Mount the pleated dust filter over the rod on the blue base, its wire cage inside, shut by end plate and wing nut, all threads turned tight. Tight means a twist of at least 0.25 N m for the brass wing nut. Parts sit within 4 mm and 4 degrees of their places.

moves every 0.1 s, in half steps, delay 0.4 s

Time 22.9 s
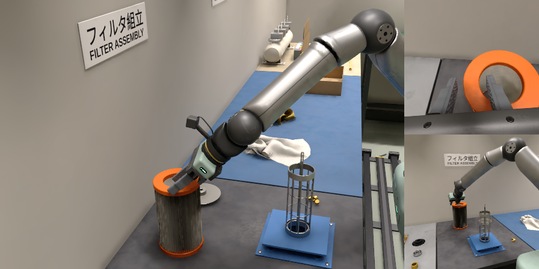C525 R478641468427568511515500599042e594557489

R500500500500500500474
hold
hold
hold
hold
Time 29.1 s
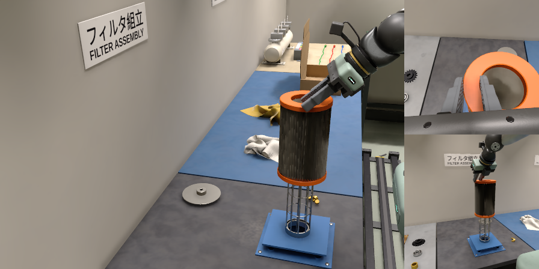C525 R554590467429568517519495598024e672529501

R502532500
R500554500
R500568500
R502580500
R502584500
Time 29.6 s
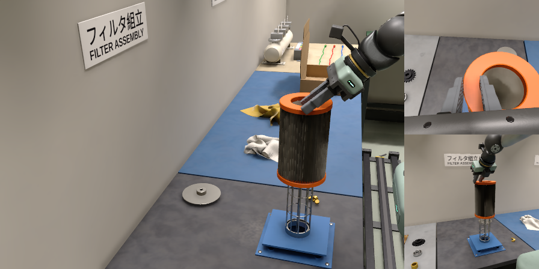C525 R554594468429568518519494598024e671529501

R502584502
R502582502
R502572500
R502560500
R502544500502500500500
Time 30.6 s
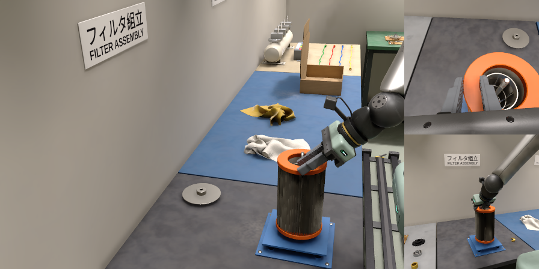C525 R554632468428567518519494598024e646529500

hold
R500502500500500498500
hold
hold
hold
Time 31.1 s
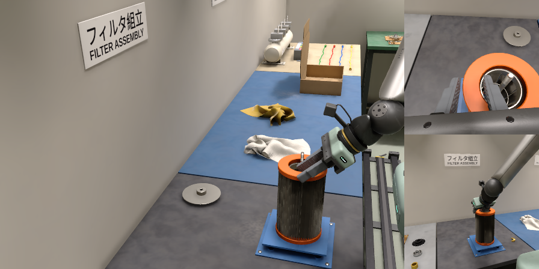C525 R554634468428567518519494598038e643530500

R500478500
R500454502
R498428504500502500500
R493408509
R487404517498502500500
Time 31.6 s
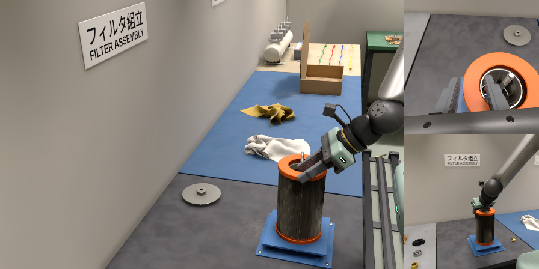C525 R554634468429568518519494598038e643530500

R478412528498504500500
R463438543
R452466556500502500514
R445500568498504500500
R439530574
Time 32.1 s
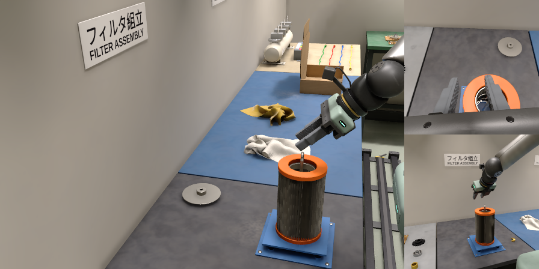C525 R552612470429568518520495598038e661528500

R439550572500502502500
R443560570500504502500
R447566566498504500500
R448572564498504500500
R450576562
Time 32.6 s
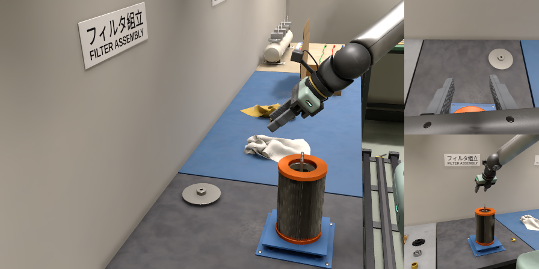C525 R537610488430568520523496597052e657528502

R452578558498502502500
R452578558498504500500
R454578557
R456580555498502502500
R456582555498504502500e420548556
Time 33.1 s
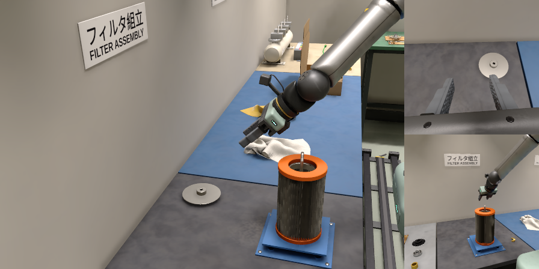C525 R523629505430568521526497596052e635531508

R456582553
R456584551500502500500
R459582549498502500500
R463576545498504500500
R472558534
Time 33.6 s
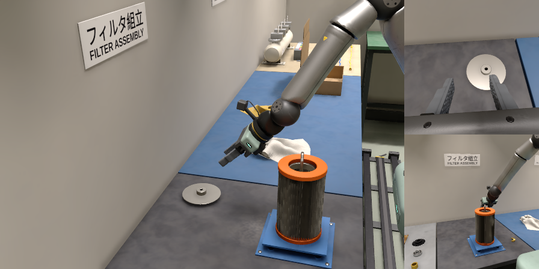C525 R510652521431569522530499596052e611542518

R481538521
R493518513
hold
R500498500
hold
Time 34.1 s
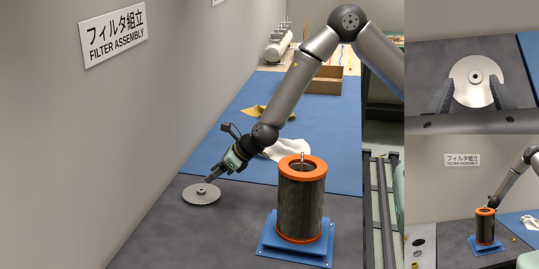C525 R500672533432569523532500595052e593560532

R498502500
R494514502
R486528507
R479538510
R475542512
R478536508
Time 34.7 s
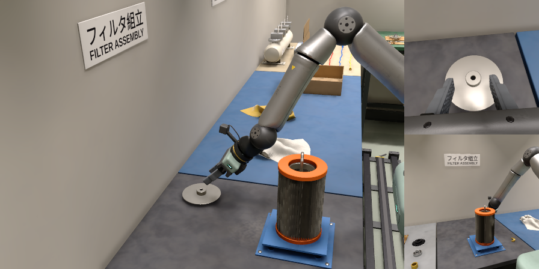C525 R499673534431569523532500595052e592562533

R482526505
R486520503
R488520503
hold
R498502500
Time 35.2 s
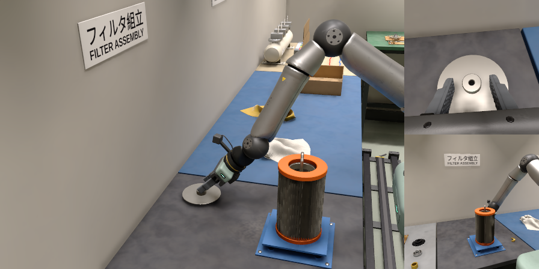C525 R493683536431569523532500595052e586571536

R500500500500500502468
hold
hold
hold
hold
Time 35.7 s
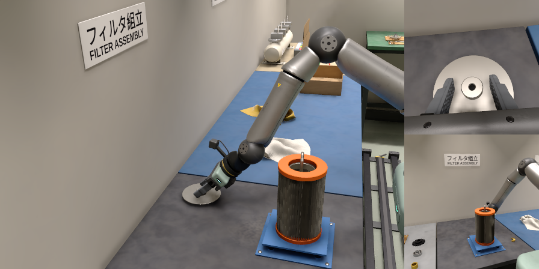C525 R491686536431569523532500595052e584573536

hold
R502480500
R504456498500502500500
R509426491500504500500
R519408481
R530400474500504500500
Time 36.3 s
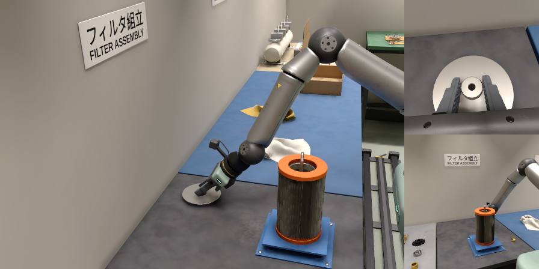C525 R492685536431569523532500595032e585573536

R538404467500504500500
R543410461500504500500
R547412457500504502500
R551416454500504502500
R555420452500504500500
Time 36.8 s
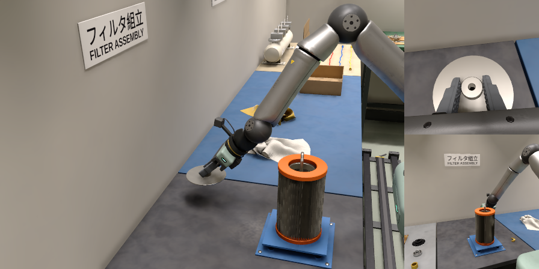C525 R497665532432569525535500594032e594558528

R558424448500504500500
R560428446502504500500
R562432443502504500500
R564434441500504500500
R566438441500506500500
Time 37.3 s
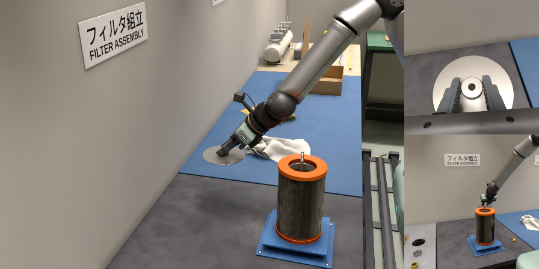C525 R513640518433569528538500592032e618538512

R566442439
R568444437500504500500
R570448437500504500500
R574454435500504500500
R574462435500504500500
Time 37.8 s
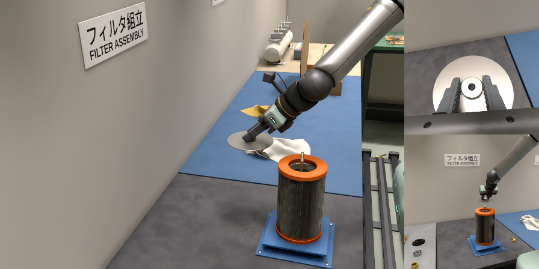C525 R529624504434569531542500591032e636531506

R570478437500504500500
R560496444
R540516463500502500500
R523532480
R507538491500502500500
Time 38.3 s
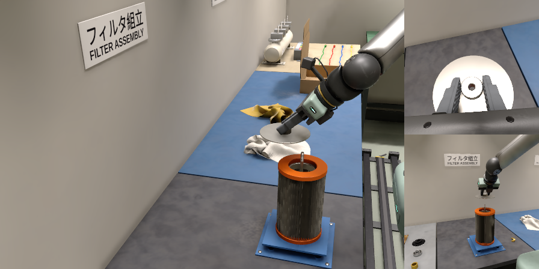C525 R548613487435569533545500589032e656528502

R502532496
R500516500
R502504500
R502498500
hold
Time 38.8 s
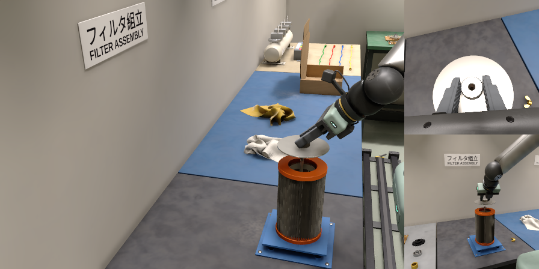C525 R556620480436569534547500588032e656528501

R500498500
R500502500
R500508500
R500512500
R502516500
R502520500
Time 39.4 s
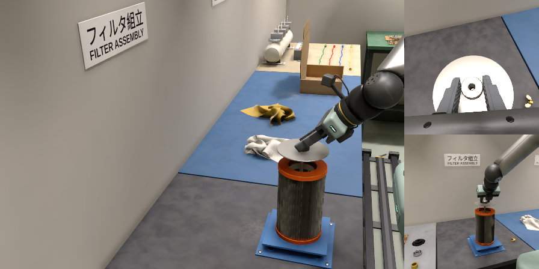C525 R556621480436569534547500588032e655528501

R502520500
R500510500
hold
hold
R500502500500500498500
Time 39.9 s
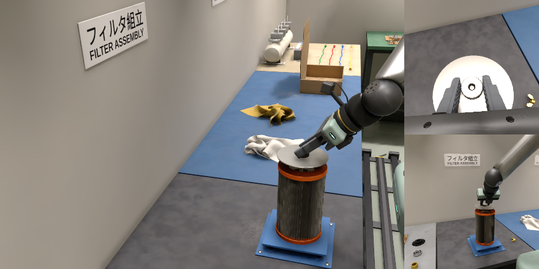C525 R556626480436569534547500588032e651529500

R498506502498500496500
R498508502496500494500
R498506502494500494500
R500502500
R500500500
R502500498
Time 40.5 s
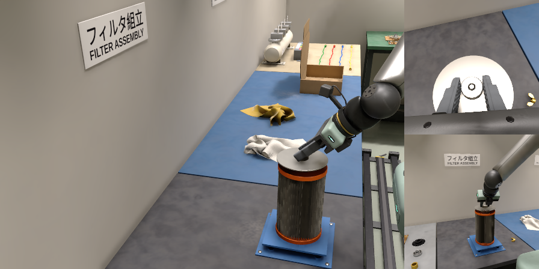C525 R556628480437570533547500588032e650529501

R504500498
R502502498
R502504500
R502506500502500502500
R500506500504500506500
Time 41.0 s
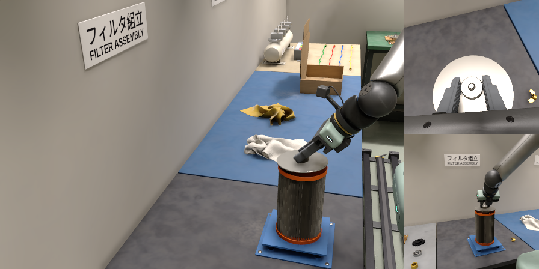C525 R556629480439573532547501588032e650529501

R500508500504500506500
R500510500504500502500
hold
R500510500502500498500
hold
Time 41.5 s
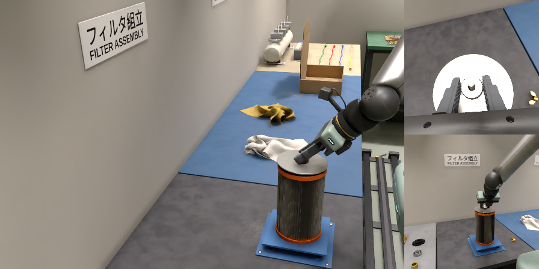C525 R556629480436569533547501588032e648529500

hold
R500502500500500494500
R500494500497500490500
R500486500497500488500
R500480500497500492500
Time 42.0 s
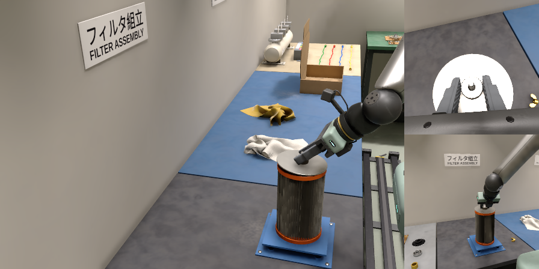C525 R556630480435568534547501588032e648529500

R500484500498500496500
hold
hold
hold
R500502502498500498500
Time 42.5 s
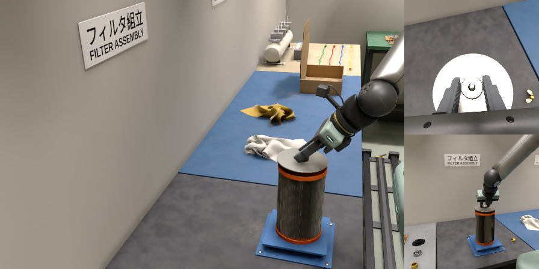C525 R556627480441574532547499588032e651529501

R498506502494500494500
R498506500493500492500
R498506502496500494500
R500504500
hold
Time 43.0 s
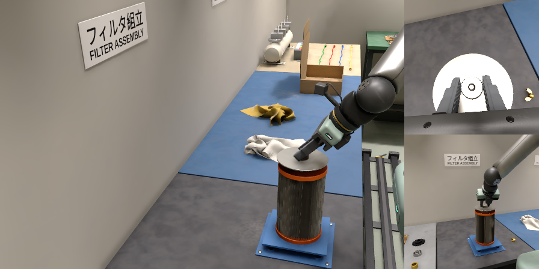C525 R556628480442576530547500588032e651529501

R502500498500500500500
R504500498
hold
R502502498
R502504500502500502500
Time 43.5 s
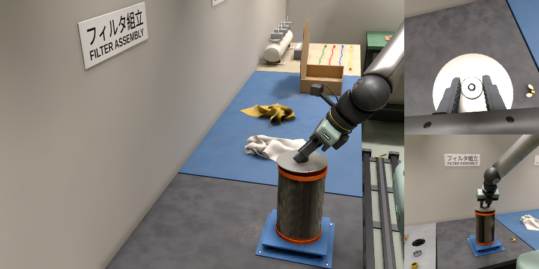C525 R556629480445578529547501588032e650529501

R500506500506500506500
R500506500506500506500
R500506500504500504500
hold
hold
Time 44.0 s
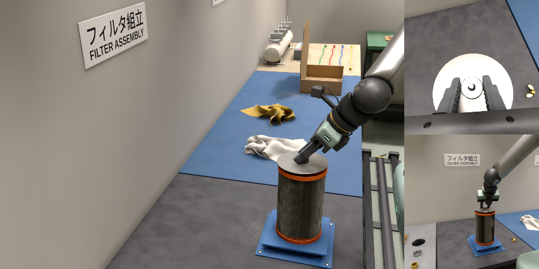C525 R556630480443577530547500588032e650529501

hold
R500500500500500500514
hold
hold
hold
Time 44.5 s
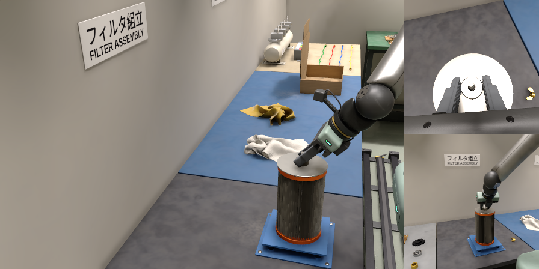C525 R556631480442575532547499588032e648529501

R500490500
R500470500500502500500
R505454510498512498500
R510446523496530494500
R521458541493544490500
R532478560491550489500
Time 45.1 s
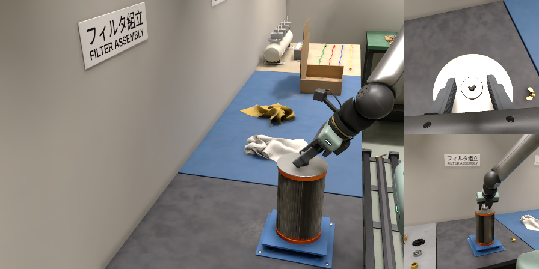C525 R556630480442575532547499588046e648529501

R537502574489554489500
R538522578487556491500
R537538574487558493500
R537546568485558493500
R534554562484558495514
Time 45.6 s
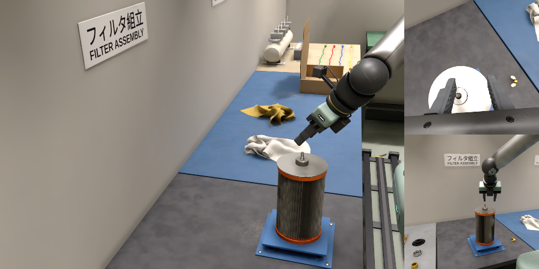C525 R561619488458580543571499571046e655528501

R532562556484558497500
R529568548486556499500
R525572542484556499500
R521576537484556501500
R516578531484556503500
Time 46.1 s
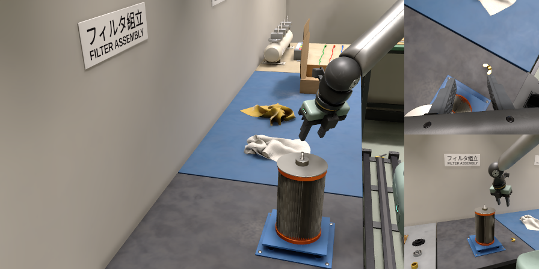C525 R572632510492589545598500517060e647529504

R516580523484556505500
R513582519485556509500
R509580511487554509500
R504574506489550509500
R502562502493540509500e454522527
